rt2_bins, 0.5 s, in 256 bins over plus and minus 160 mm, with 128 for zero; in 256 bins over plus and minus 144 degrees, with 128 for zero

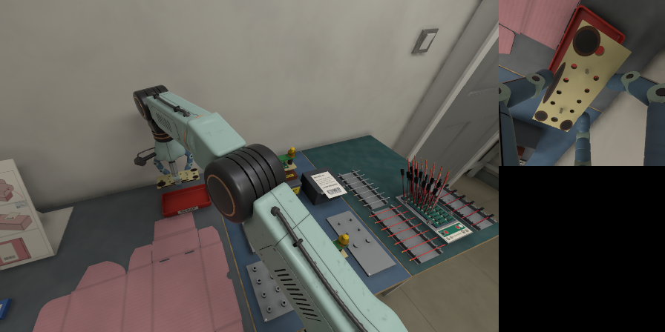R 597 241 142, 0 0 -100, 100 0 0, 63, tips 0 -43 145, 31 20 144, -31 20 145. Base. Camera 62 181 611, 70 -26 -67, -34 -94 0

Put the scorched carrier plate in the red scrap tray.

0 133 127 63 128 128 128 169 128 128 128 128 128 128 128 128 128 128 128 128
